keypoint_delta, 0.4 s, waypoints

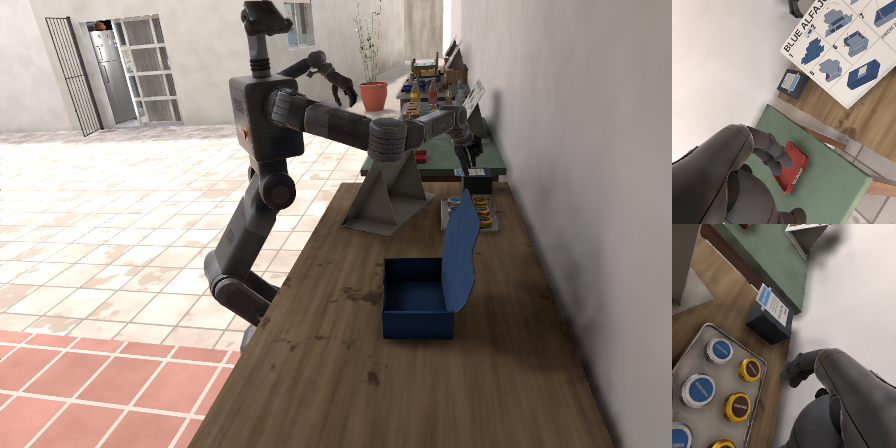R 407 474 1392, 26 96 -12, 42 0 91, 77, tips 15 1 124, 24 93 125, 7 93 125, -10 40 66, -22 39 60. L 16 323 1951, 14 97 22, -85 0 53, 44, tips 15 -17 124, 23 -76 125, 6 -76 125, -10 -40 67, -21 -39 59. Base. Camera 664, -3 42 91, 100 8 0

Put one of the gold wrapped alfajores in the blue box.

R511574498495504511487503504t500500500i500500500m500500500r500500500l500500500 L500499500504501497496501502t500500500i500500500m500500500r500500500l499500499 B500500500
